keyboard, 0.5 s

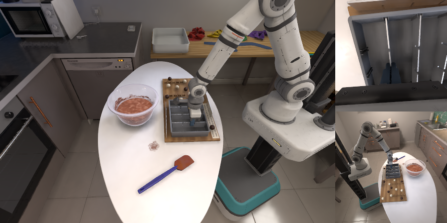R 129 639 591, 0 100 0, -4 0 100, 1. Base. Camera 688, 0 69 73, 100 -1 0

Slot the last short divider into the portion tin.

> d1 z15
